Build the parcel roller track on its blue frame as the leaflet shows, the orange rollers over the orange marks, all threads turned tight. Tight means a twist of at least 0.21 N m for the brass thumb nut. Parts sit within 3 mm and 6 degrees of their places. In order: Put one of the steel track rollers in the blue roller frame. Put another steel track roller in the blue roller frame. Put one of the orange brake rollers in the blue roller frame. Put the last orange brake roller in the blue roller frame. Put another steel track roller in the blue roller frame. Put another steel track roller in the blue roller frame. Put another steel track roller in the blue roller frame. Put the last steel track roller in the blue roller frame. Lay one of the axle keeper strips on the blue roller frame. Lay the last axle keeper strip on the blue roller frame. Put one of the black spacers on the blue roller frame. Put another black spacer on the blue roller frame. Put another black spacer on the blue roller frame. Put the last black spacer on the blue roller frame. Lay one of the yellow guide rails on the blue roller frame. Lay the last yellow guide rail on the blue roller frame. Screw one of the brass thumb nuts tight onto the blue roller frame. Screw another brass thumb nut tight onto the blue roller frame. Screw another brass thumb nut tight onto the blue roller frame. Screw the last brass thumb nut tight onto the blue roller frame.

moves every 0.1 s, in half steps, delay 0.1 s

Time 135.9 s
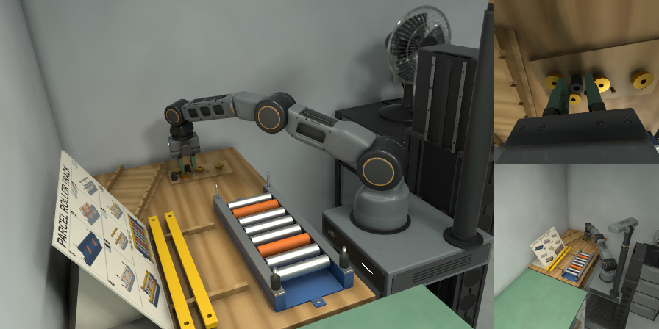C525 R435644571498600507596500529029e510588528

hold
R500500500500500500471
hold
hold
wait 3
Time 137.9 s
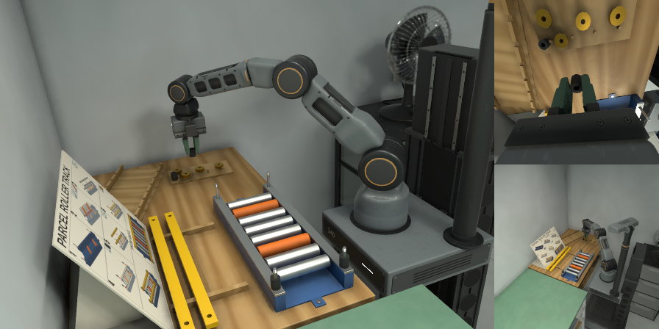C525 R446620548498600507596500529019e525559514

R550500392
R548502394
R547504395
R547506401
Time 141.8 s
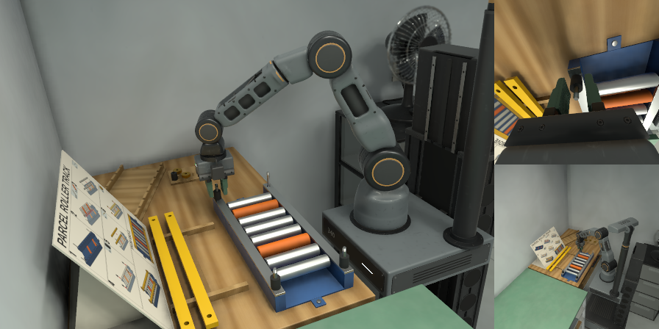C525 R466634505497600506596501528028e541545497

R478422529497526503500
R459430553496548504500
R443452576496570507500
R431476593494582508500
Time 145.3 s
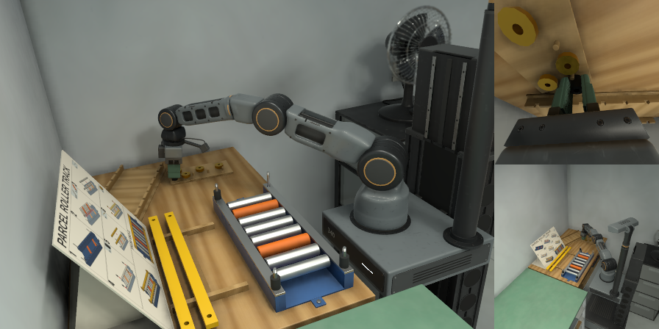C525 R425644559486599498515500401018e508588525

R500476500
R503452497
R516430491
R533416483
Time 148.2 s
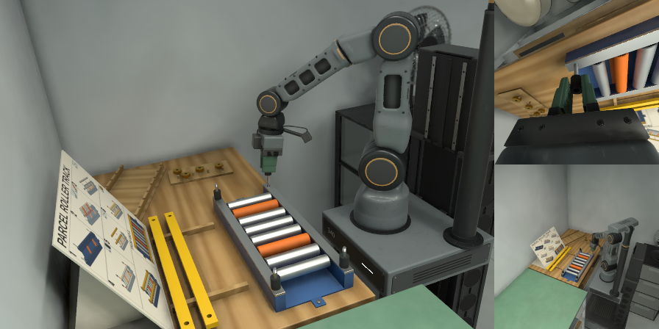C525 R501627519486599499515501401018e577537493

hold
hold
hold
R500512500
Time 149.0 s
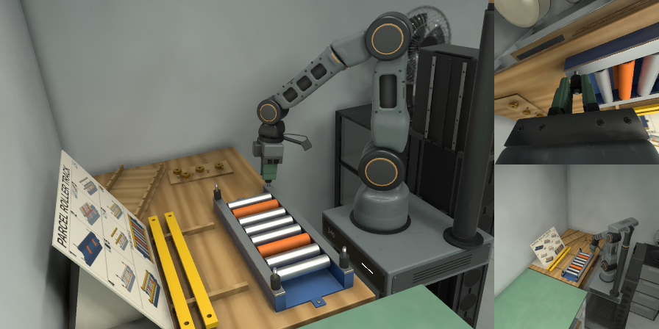C525 R501633519486599498515500401018e574537494

R500516500
R500508500
hold
hold
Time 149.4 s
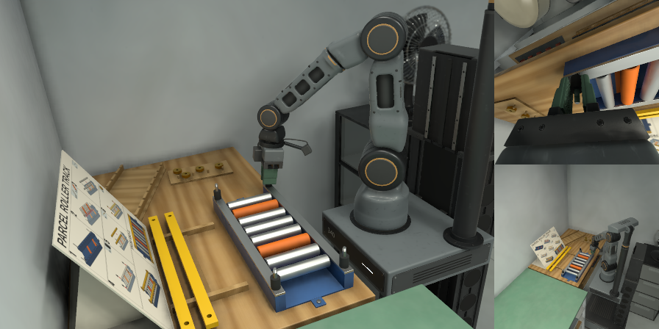C525 R501636519486599498515500401018e572537495

R500502500500500500517
hold
hold
hold
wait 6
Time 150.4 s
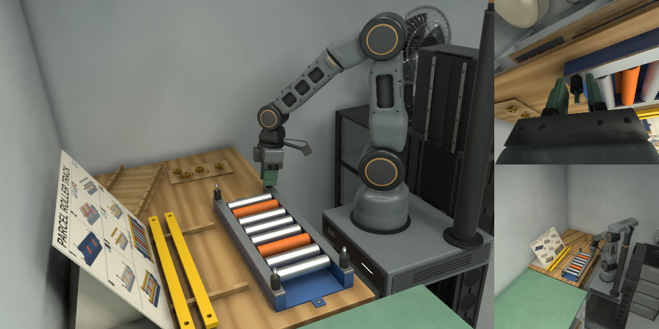C525 R501636519486599498515500401035e572537495

R500484500
R500460500
R492438491500506500500
R480424473499516499500
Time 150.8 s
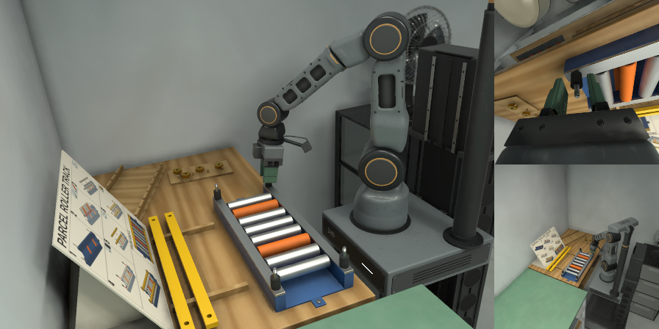C525 R501632519486599498515500401035e574537494

R459436445497528497500
R440468416495544494500
R428494400495554494500
R424502396495558494500
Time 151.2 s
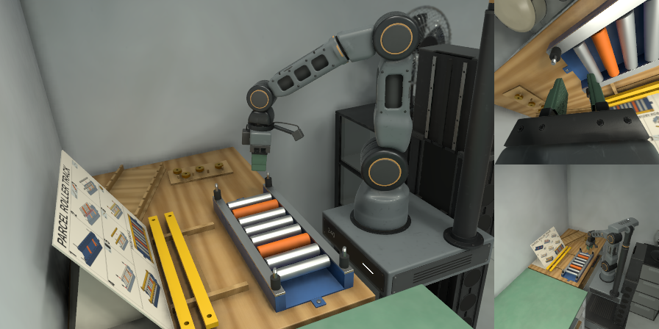C525 R493620508488599499494498400035e575537494

R424502393495558494500
R424502393495556494500
R424506393496556496500
R424510396496558496500
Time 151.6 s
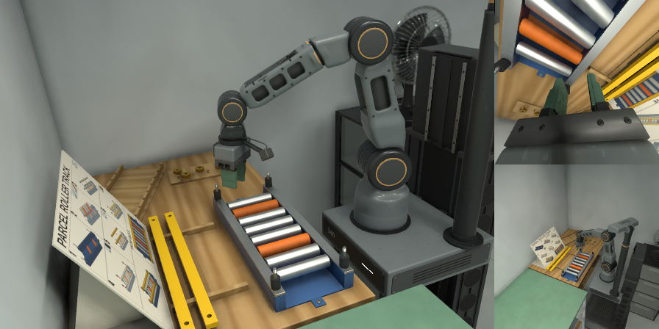C525 R477619485493600500453496412035e559539492

R424518396497558494500
R425526397499556496500
R429542402499552496500
R437562411499548496500
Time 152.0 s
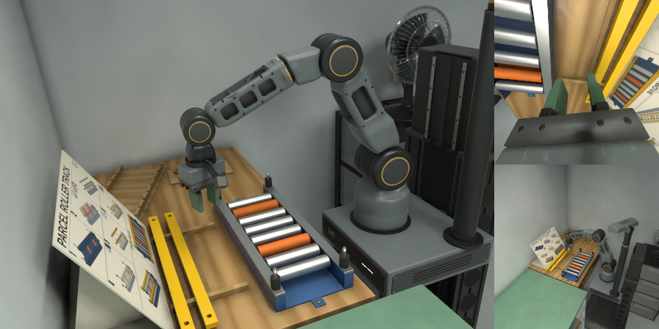C525 R461622462497600500420498440035e540546484

R452576432499538499500
R471578461500522500500
R486558483499510501500
R495528494
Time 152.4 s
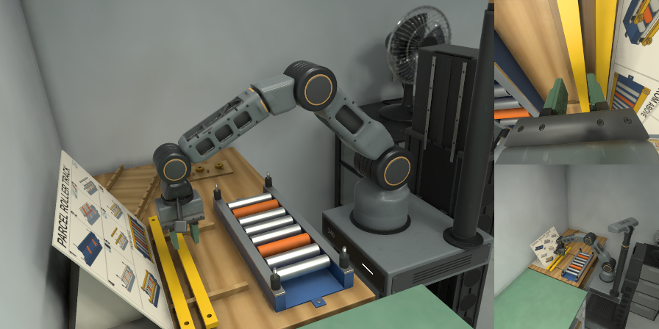C525 R451636447500600501407500464035e525558475

R500508500
hold
hold
R500516500
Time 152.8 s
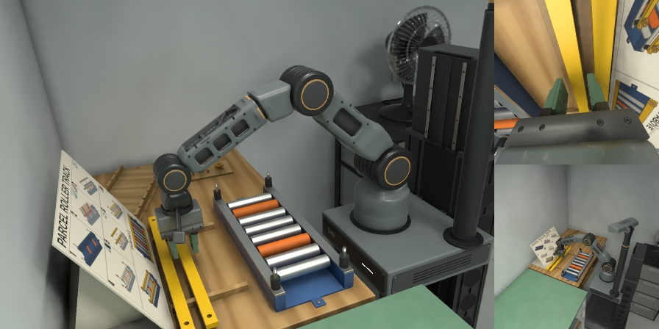C525 R450640447499600500406499465035e524559474

R501530499
R501532499499500499500
R501524499
hold
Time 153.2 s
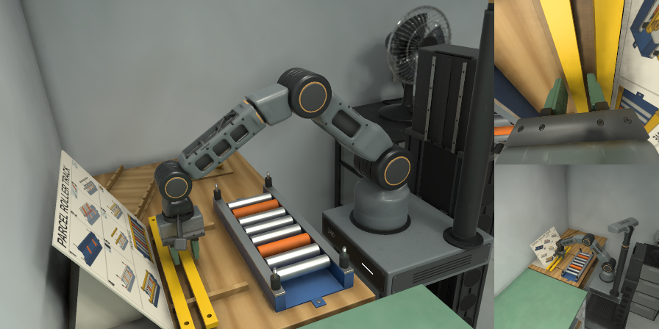C525 R450644446499600500406499465035e523561474

R500504500
hold
hold
R500500500500500500465
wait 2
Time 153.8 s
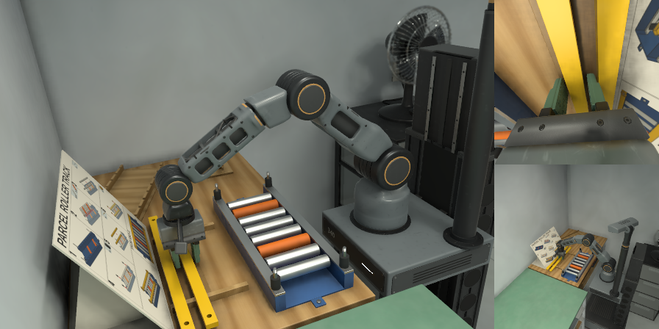C525 R450646446499600499406499465035e522561474

hold
hold
hold
R500486500
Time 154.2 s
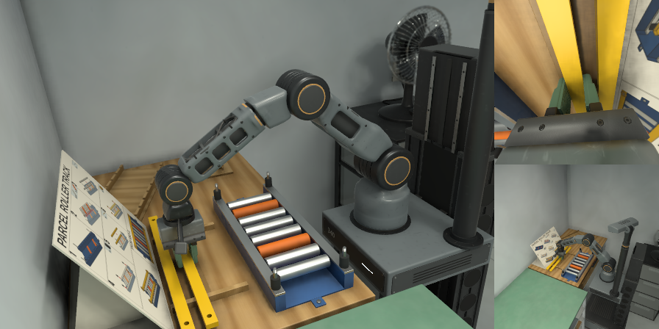C525 R450646446499600499406499465023e522561474

R500464500
R508440503
R525420509
R549416517
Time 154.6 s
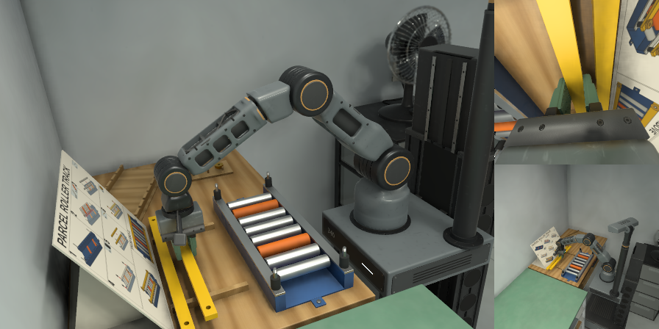C525 R451639447499600499406499465023e525559475

R576428528
R597448535
R606466540
R611482541
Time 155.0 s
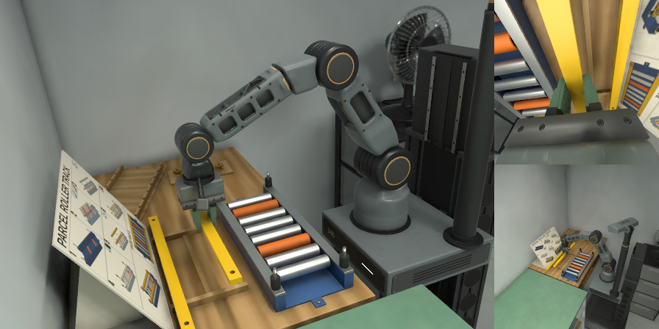C525 R466624452499600499406499465023e541546481

R613492541
R615496543
R613500541
R611504541
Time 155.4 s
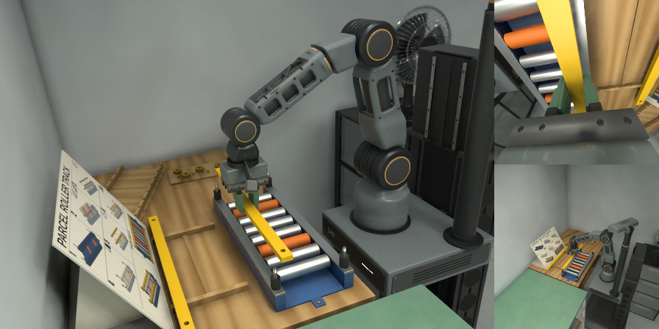C525 R491622461499600499406499465023e563538489

R611510541
R597516535
R573522525
R545522515
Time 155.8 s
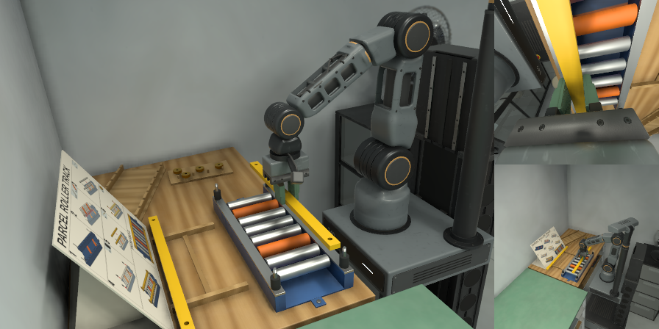C525 R514624470499600499406499465023e585538497

hold
R503502503
hold
hold
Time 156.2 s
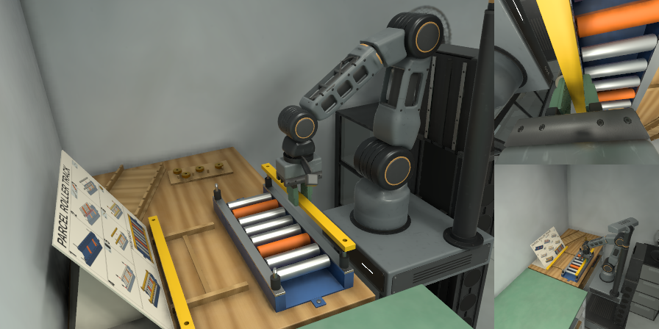C525 R519627472499600499406499465023e590539499

R500502500
R500506503
R500512503
R499516501
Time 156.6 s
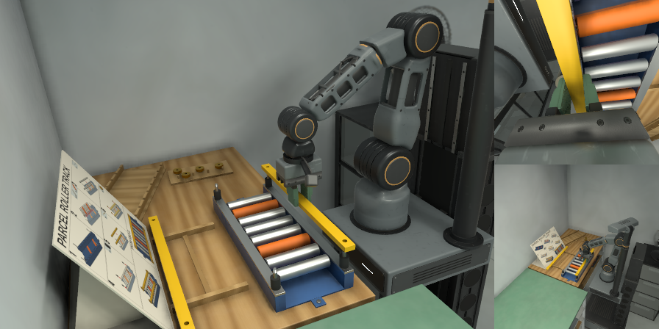C525 R519627472500600500406499465023e589539499

R500518500501500499500
R500518500
R500516500
R500522500
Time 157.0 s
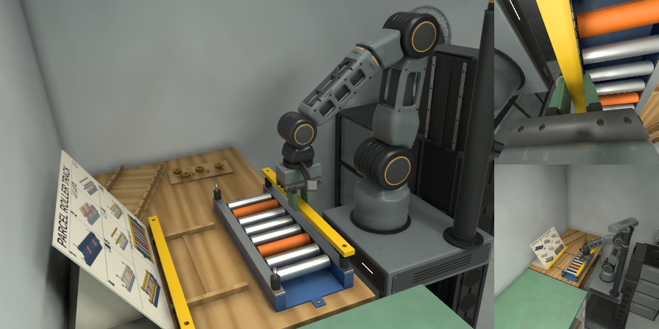C525 R519630472500600500406500465023e587538498

hold
R500524500
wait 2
R500508500
R500496500
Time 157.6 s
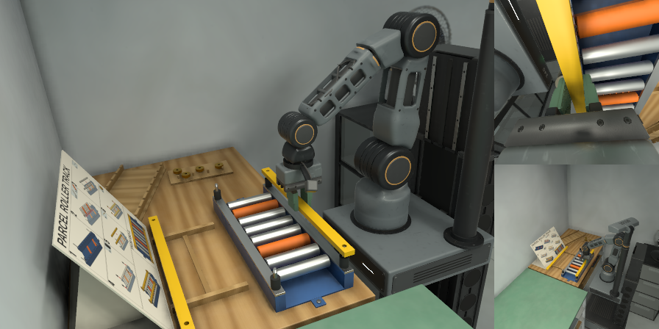C525 R519630472500600500406500465023e587538498

R500494500
R500494500
R499500499
R500504500
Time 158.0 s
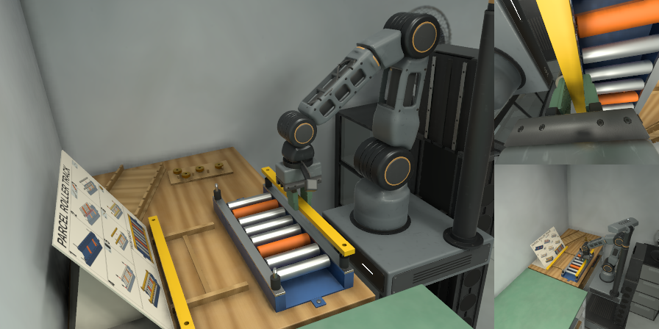C525 R519630472500600500406500465023e587539498

R500508500
R500510500
R500512500
R500514500
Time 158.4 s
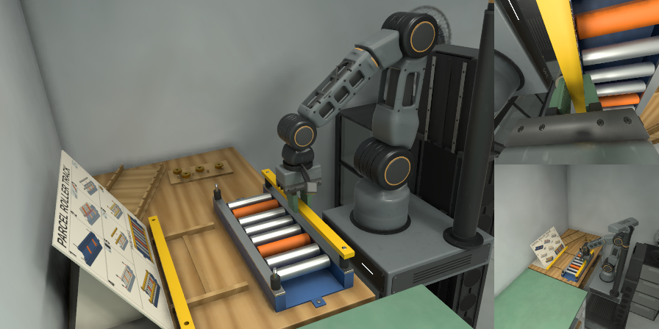C525 R519632472500600500406500465023e586538498

R500510500
hold
hold
R500500500500500500512
hold
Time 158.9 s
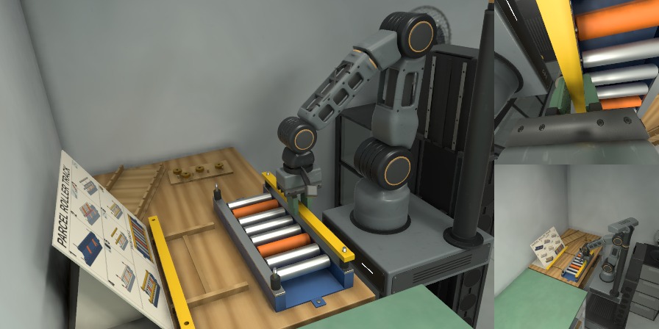C525 R519633472500600500406500465023e585538498

hold
hold
hold
hold
R500486500
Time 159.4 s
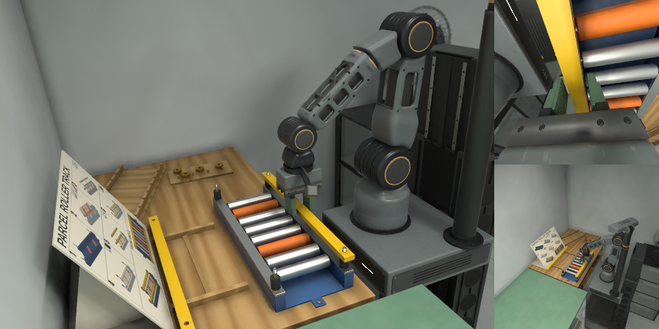C525 R519633472500600500406500465035e585538498

R496462498
R472454491
R433464475
R399480463
